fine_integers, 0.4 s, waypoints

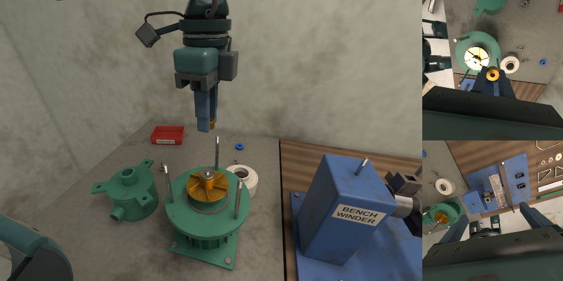R 422 -201 382, 0 0 -100, 0 -100 0, 110. L 380 143 262, 0 -1 -100, 100 1 0, 24. Base. Head 21 34. Camera 111 32 418, 77 30 -57, 36 -93 0
42217,-20108,38166,31416,-11,10,11000,38042,14326,26219,22031,22324,-64,2414,0,0,0,3692,6009

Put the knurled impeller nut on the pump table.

42249,-20109,38147,31416,-11,-3,11000,51042,19545,17422,26634,16602,-9,3,11,12,2,3694,6005
